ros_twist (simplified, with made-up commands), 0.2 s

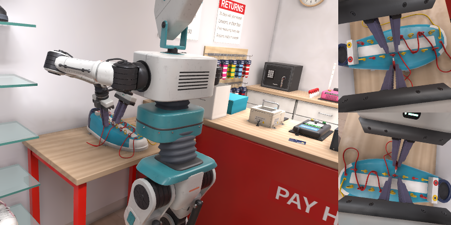R 504 -25 875, 12 31 -94, 98 10 16, 20. L 498 43 866, 18 -25 -95, -98 -10 -16, 7. Base. Camera -769 788 1357, 70 -67 -26, -67 -74 10

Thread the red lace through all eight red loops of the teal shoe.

right_twist: {linear: {x: 0.002, y: 0.010, z: -0.028}, angular: {x: 0.00, y: 0.00, z: 0.00}}
right_gripper: {position: 0.020}
left_twist: {linear: {x: 0.009, y: -0.048, z: -0.004}, angular: {x: 0.00, y: 0.00, z: 0.00}}
left_gripper: {position: 0.000}
cmd_vel: {linear: {x: 0.000, y: 0.000}, angular: {z: 0.00}}
